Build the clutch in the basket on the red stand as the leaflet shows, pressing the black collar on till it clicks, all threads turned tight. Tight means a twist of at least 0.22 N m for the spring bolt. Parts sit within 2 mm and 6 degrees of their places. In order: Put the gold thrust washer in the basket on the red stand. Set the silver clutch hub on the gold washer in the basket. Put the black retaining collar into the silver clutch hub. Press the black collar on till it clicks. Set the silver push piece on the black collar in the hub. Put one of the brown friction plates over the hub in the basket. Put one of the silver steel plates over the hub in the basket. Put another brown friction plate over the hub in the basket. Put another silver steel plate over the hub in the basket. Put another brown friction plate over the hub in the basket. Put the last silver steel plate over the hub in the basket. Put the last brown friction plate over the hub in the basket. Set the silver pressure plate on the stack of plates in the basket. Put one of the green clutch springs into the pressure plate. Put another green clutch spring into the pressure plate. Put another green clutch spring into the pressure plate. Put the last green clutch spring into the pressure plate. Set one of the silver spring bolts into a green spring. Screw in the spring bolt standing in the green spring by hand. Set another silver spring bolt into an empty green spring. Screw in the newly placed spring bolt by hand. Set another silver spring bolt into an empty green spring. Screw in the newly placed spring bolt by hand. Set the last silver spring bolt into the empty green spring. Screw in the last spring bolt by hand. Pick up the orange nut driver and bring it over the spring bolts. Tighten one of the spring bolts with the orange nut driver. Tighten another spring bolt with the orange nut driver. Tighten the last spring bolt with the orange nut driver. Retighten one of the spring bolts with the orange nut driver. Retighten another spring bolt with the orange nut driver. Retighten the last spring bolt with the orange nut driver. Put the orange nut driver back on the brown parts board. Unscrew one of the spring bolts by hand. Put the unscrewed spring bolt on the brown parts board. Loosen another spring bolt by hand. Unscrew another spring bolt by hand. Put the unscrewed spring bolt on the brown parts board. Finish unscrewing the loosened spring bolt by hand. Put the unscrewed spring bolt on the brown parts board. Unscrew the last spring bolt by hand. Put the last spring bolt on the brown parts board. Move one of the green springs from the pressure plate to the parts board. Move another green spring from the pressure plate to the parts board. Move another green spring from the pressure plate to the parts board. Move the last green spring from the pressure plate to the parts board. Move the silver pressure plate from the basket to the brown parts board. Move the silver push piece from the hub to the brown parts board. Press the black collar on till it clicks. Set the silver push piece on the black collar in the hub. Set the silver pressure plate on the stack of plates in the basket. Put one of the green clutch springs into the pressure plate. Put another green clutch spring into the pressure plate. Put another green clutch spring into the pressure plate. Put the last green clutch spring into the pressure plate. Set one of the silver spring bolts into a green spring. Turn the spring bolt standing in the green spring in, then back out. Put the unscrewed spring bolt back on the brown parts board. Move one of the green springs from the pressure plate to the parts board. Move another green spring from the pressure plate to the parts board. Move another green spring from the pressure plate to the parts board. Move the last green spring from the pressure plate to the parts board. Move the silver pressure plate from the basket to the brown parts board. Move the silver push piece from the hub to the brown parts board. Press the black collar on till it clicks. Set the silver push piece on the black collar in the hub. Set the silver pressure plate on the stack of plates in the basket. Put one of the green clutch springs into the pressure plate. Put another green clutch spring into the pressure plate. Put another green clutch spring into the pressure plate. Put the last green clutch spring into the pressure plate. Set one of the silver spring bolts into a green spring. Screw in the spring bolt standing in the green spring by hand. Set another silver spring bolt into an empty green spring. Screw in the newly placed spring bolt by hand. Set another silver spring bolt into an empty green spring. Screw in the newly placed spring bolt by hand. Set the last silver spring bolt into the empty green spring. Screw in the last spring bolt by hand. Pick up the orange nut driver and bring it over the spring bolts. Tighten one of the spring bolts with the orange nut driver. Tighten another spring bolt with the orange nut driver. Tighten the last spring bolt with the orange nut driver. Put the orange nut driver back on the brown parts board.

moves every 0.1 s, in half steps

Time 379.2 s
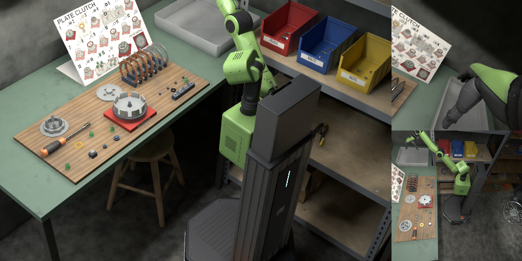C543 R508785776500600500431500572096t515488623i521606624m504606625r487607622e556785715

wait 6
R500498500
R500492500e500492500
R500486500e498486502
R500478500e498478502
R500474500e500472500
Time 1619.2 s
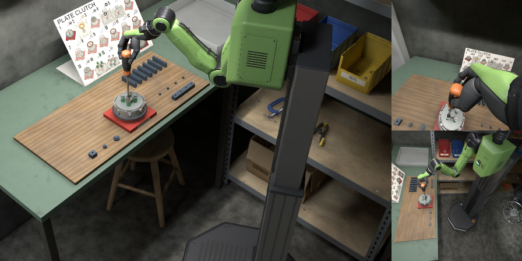C543 R451783651470592474435500576021t512527624i526564625m503563624r489543556e537787640

R500504502493512510500
R500504500493510510500i495479491m502478489
R500504500491510511500
R500504500491510513500
R502506500491510513500
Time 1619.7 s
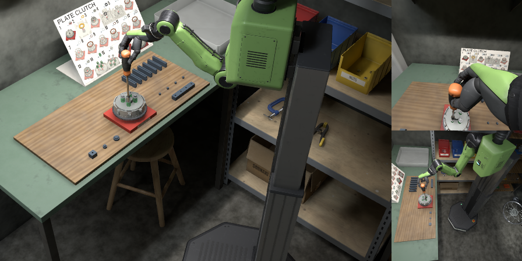C543 R451783651460587471442500581021t512527624i525563625m504563624r489543556e542788640

R502506500491510513500
R500506500491510513500t508539482m501478489
R500506502493508512500
R500508502493508510500
R500508502492506508500t511541482m506477488
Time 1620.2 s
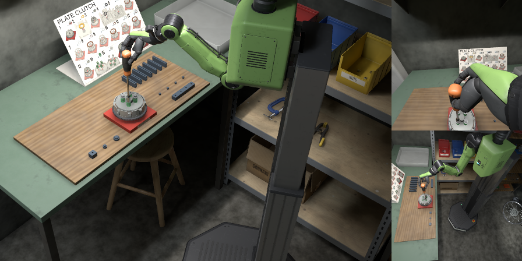C543 R451783651450581469448500585021t509526623i524562625m499562624r489543556e548789640

R500508502494504506500
hold
R498504502498502502500t510541481i496480491m500480490
R498504502
hold
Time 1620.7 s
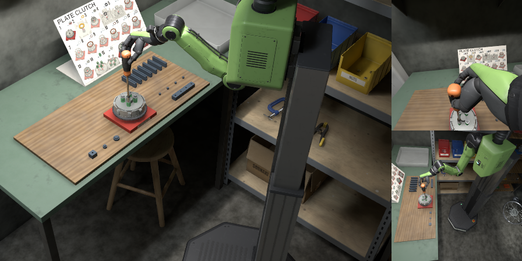C543 R451783651448579469449500586021t510526624i523562625m500562624r489543556e549789640

Rm504477489
hold
hold
Rt509538484i496481492m499482492
Rt508531489i496484494m498486495
Rt507524493i497489496m499490497
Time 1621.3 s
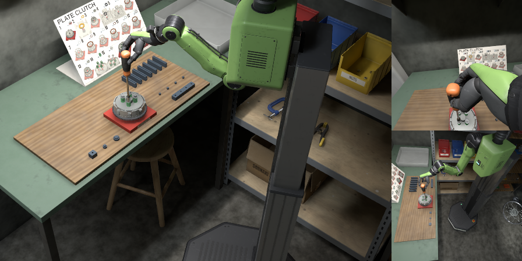C543 R452783651448579469449500586022t513526624i522563625m506563625r489543556e549789640

Rt507519495i499491497m500491497
Rt507516496i500493497m500492497
Rt506514497i500494498m499493498
Rt506513497i499495498m499494498
Rt505512498i499495499
Rt505511498i499496499
Rt505510498
Rt505512497
R498502500502498496500t505516496i499493498m500492497
R498502500504496494500
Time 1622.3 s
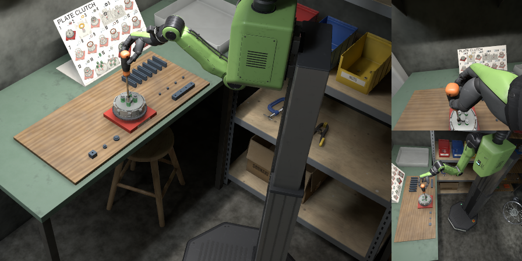C543 R451783652448580469448500586024t515525624i523564625m507563625r489543556e549789640

R496500500505494490500
R496500500507492488500
R496500500509490485500
R496500498509490485500
R496500498509488485500
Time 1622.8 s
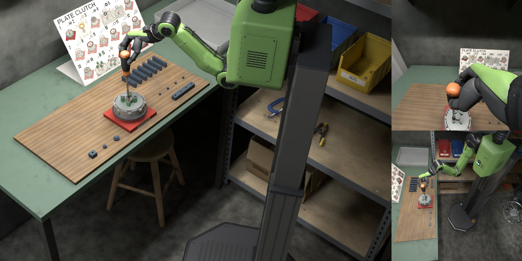C543 R451783652459587471442500581023t516525624i523564625m507563625r489543556e543788640

R498500498509488487500
R498500500509488487500
R498500500509488487500t501516496
R496500498507490490500
R498500498506492494500
